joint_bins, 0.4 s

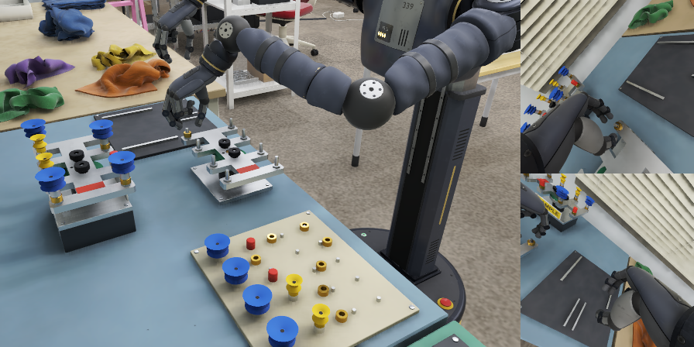R joints 112 74 -109 112 -108 61 -136, 536 -349 183, 0 0 -100, 100 0 0, 37, tips 15 21 124, 24 72 125, 6 73 125, -10 40 66, -21 39 59. L joints 67 1 -65 77 34 -80 45, 608 -106 109, 0 0 -100, -94 34 0, 27, tips 15 -26 124, 23 -68 125, 6 -68 125, -10 -41 65, -21 -39 60. Torso joints 651. Base. Camera 934 791 547, -42 -74 -52, -87 49 1

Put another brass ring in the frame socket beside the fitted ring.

128 128 128 128 128 127 127 98 128 128 128 128 128 128 128 128 128 128 128 128 128 128 128 119 177 135 189 138 109 137 71 128 128 128 128 128 128 128 128 128 128 129 129 128 128 128 128 128 128 128
